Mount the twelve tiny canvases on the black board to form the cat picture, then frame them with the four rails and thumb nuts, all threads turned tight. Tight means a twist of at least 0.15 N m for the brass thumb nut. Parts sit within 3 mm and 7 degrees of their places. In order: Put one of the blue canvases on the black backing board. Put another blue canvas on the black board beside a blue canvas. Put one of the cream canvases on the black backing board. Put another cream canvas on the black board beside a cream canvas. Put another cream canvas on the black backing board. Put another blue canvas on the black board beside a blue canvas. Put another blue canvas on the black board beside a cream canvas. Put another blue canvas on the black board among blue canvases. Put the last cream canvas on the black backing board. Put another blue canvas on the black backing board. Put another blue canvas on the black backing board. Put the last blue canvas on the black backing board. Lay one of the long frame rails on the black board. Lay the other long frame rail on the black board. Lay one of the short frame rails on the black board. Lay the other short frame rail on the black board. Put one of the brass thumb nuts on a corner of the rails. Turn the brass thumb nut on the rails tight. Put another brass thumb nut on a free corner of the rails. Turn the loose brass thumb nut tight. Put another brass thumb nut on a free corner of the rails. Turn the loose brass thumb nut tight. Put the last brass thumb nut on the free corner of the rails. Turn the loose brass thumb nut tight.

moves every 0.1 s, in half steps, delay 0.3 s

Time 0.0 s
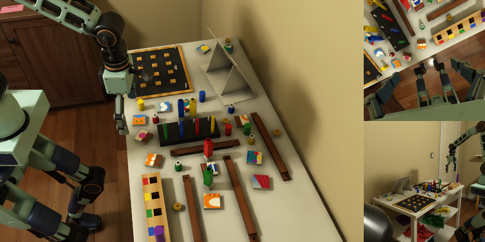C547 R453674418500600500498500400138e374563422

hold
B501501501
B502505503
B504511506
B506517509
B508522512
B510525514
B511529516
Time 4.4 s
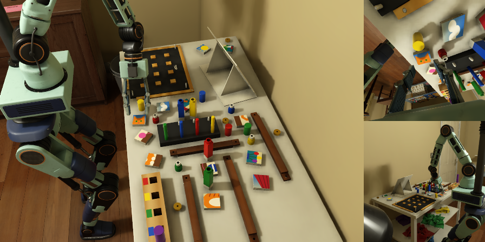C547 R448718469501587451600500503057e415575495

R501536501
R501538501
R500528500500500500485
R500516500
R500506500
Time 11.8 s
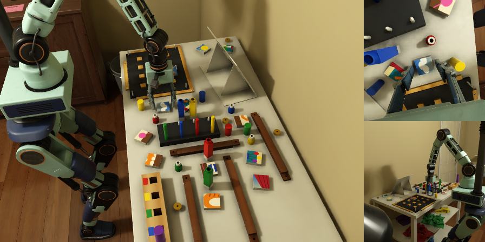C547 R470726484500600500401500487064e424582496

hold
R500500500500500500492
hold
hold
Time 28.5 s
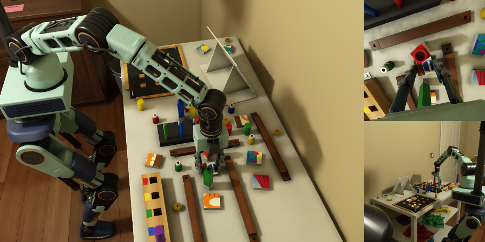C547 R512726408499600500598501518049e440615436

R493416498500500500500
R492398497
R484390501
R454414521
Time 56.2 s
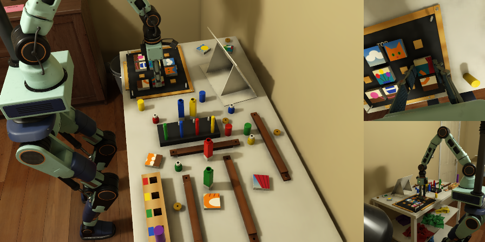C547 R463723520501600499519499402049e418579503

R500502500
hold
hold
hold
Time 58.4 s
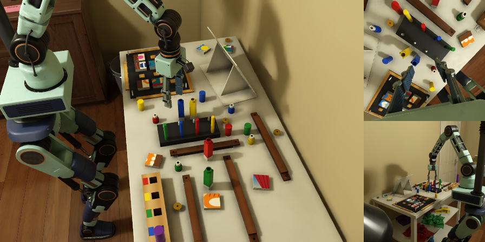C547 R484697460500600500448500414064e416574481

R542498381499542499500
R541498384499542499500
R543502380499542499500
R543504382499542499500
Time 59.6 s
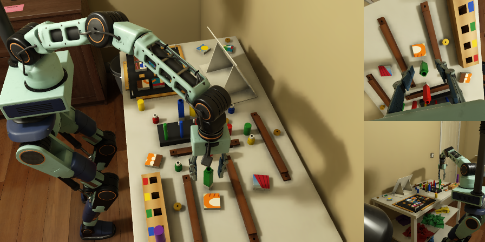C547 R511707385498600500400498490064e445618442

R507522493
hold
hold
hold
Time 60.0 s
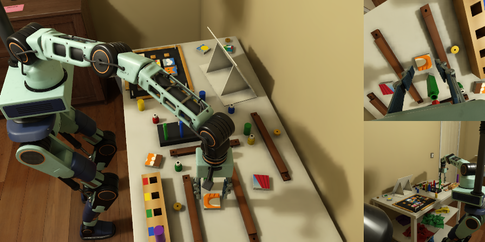C547 R513719379499600500400499499064e445636433

R501516501
R501532501
R501536501
R500526500500500497478
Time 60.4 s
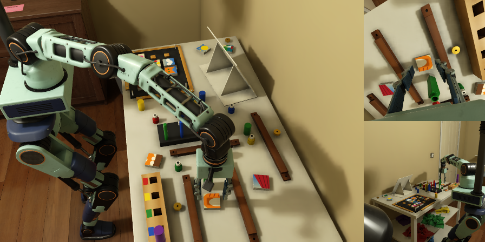C547 R513719379499600500400499498064e445637433

R500516500
R500506500
hold
hold
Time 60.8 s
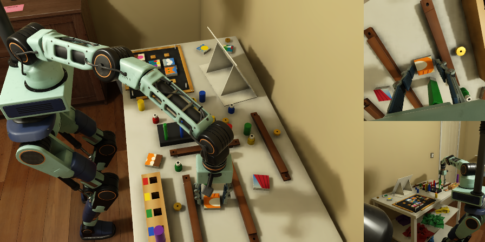C547 R513726379500600500400500498061e446639433

hold
R500500500500500500492
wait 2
R500478500
R500454500
R497430500
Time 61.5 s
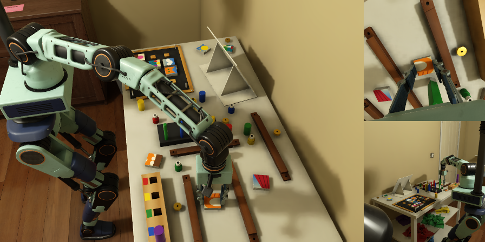C547 R513726379501600500400501498049e446639433

R496418501
R490398507501496501500
R483390514500492503500
R472426535499480501500
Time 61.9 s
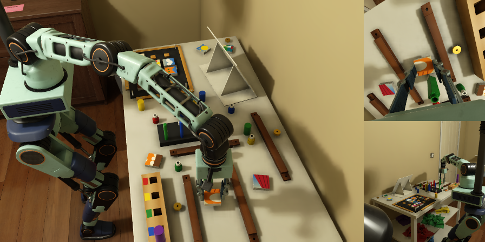C547 R513718379501600500400501498049e445633434

R464468556500466500500e487398568
R460488571501458501500
R457490588501446501500
R452494609501434501500
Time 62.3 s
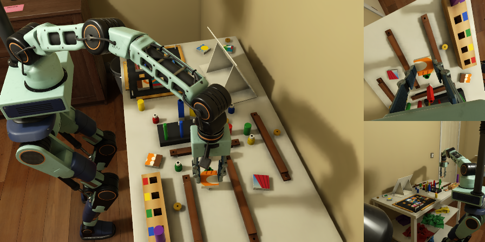C547 R509697382500600499400500490049e443616439

R451494620500428503500
R454496623500428503500
R458498619501428501500
R458498619501426501500
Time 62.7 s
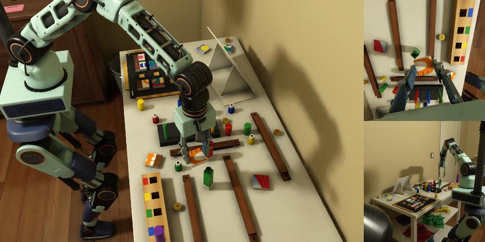C547 R500695401501600500412501452049e436595455

R460498623501426501500
R463498621503428503500
R463502621503428503500
R463508621501426501500
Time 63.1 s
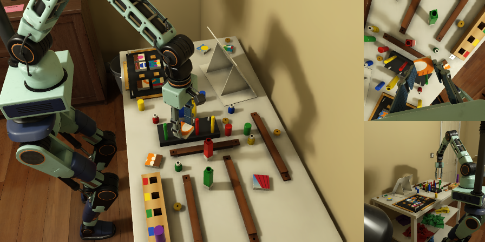C547 R491694428502600499452500412049e424580467

R464516619501428501500
R467522619501428501500
R467528619501428501500
R467532617501430501500
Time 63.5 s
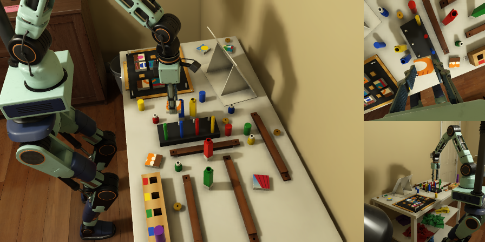C547 R482695455501600500506500400049e413572474

R467536617501430501500
R468536615501430501500
R467534617501430499500
R468534618501428499500
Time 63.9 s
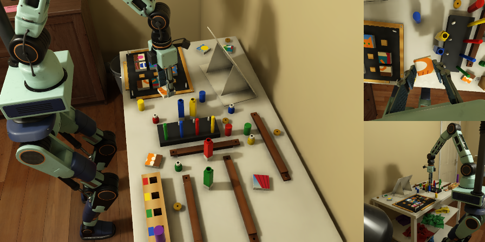C547 R475701481500600500558500419049e410571480

R468534615501430501500
R470532614501430501500
R472528607503436500500
R476524591503446500500
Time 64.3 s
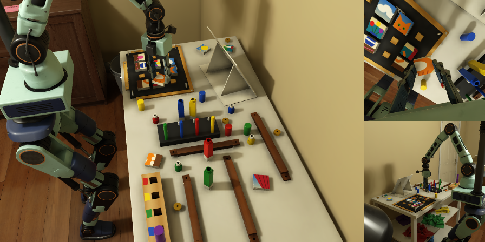C547 R467709507500600500592500461049e413573487

R486524563503462500500
R492526532500480500500
R495516513500492500500
R498506504
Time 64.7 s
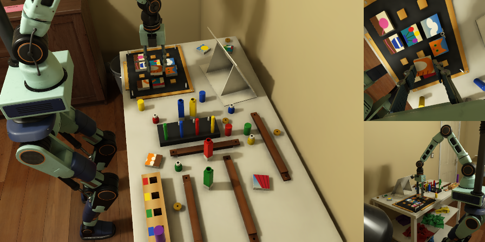C547 R461715531499600500600501509049e418577496

R500500500
hold
hold
hold
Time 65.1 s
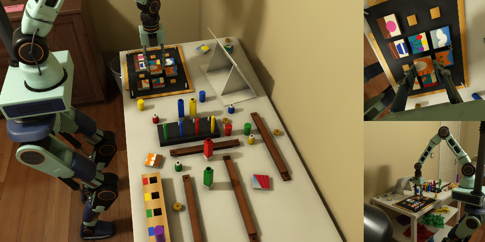C547 R460719535499600500598501519049e420580498

R500512500497500500500
R501524501
R501526501497500500500
R501518499
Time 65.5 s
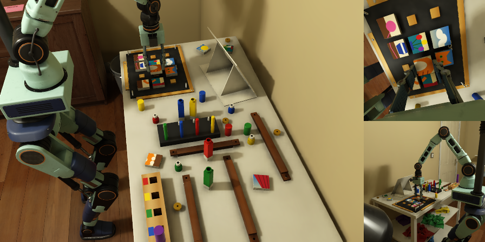C547 R460719535499600500598501518049e420580498

R499512499
R500508500500502500510
hold
R500504500
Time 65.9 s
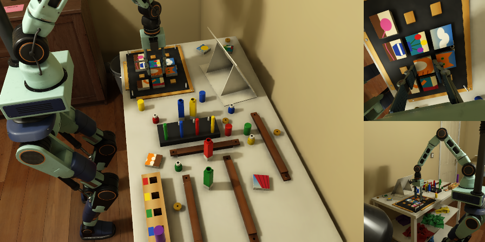C547 R460724535499600498598501518049e423582501

hold
hold
R501500501500500500492
hold
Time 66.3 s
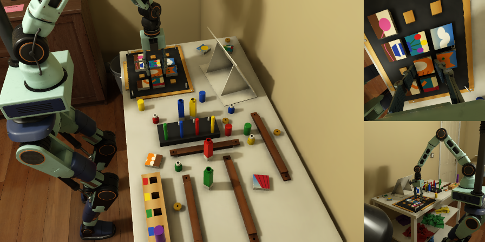C547 R460725535499600498598501517059e423583502

R500500500
hold
hold
hold
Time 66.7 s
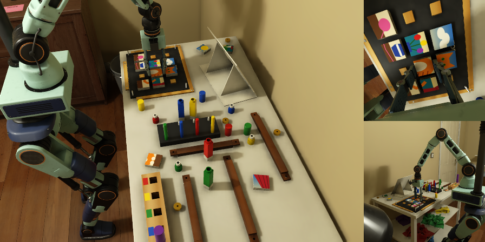C547 R460725536499600498598501517051e423583502

R500480500
R499462496500504500513
R488458470500524500500
R476466440500550500500
R470474413500574500500
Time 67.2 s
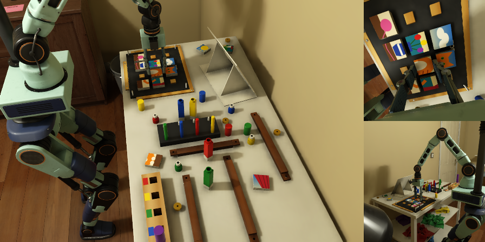C547 R460722535499600498599501517051e423582501

R466478394500590500500
R468482387500596500500
R472484386500598500500
R479486385499598501500
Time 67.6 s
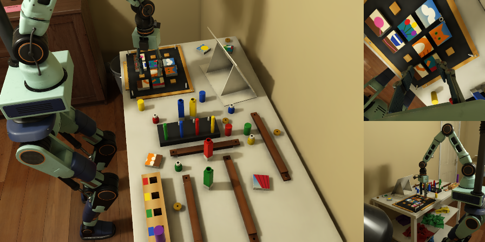C547 R455715520499600499597501474064e414574495

R483488384499600501500
R491488382497602500500
R496488382497602500500
R505488383499602501500
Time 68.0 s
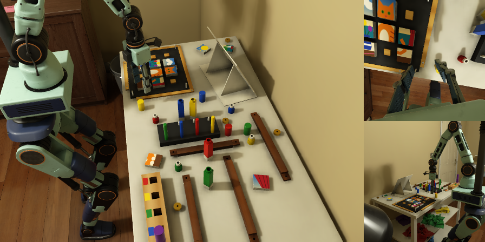C547 R449711495499600501553501415064e404568486

R510488383499600501500
R517488382497600500500
R523488385497600500500
R532488385497600500500
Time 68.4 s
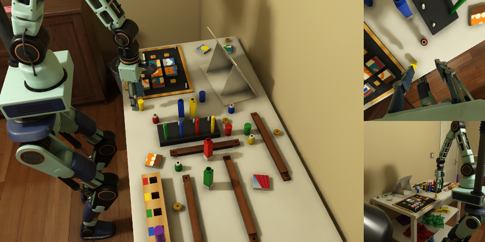C547 R449709469499600502476501403064e401566480

R534492388496596501500e550524491
R537510394496592501500e567536489
R539530405497584500500e576546481
R538544415497574500500
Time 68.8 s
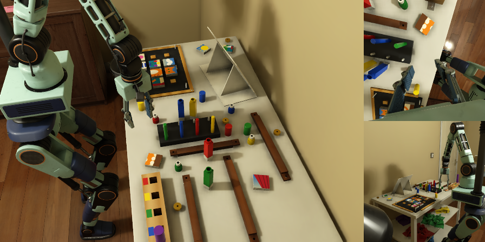C547 R455706443500600501415501447064e406568475

R532548432499560499500
R522544457499540499500
R512536478499520499500
R504520493
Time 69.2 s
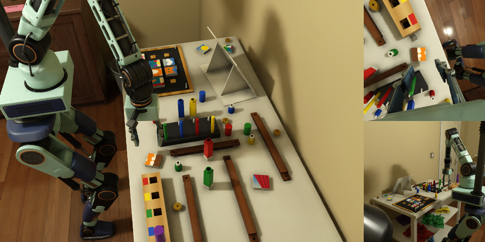C547 R463713423499600500400499505064e422578471

hold
hold
hold
R501518501500502500500
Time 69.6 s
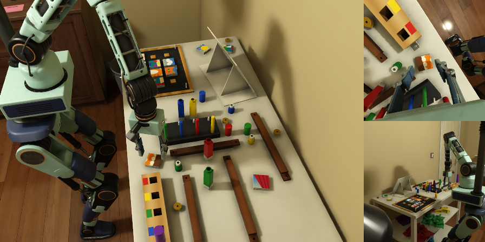C547 R465719418500600500402500519064e429585467

R503536500
R501538499497502500500
R499528499499502499478
R499514501
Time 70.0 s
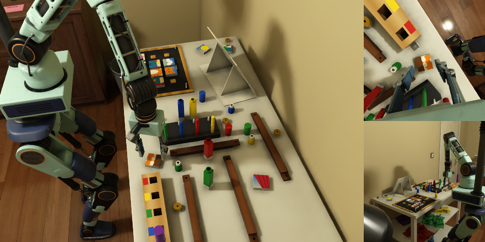C547 R465722419500600500402500520064e430586466

R500506500500500500500
hold
hold
hold
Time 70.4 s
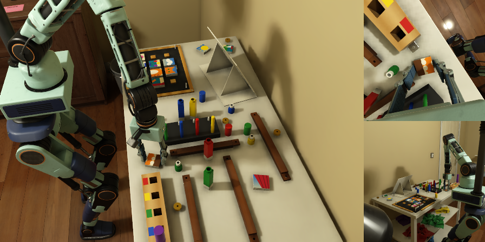C547 R465727418500600500402500521053e433589465

R500500500500500500492
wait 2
R500480500
R497460506500494500500
R479456531500472500500
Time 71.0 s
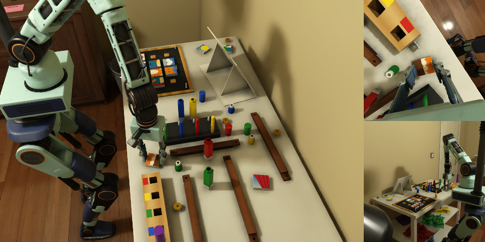C547 R466727419500600500402500521049e433589465

R460464557500444500500
R447468586501418501500
R439474604501402501500
R443480612501396501500
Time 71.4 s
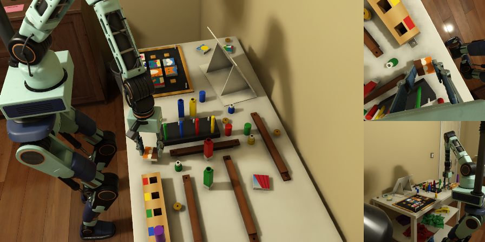C547 R462719423501600499400501506049e428584467

R447482616501392501500
R454482620501390501500
R461482622501390501500
R480486621501388501500
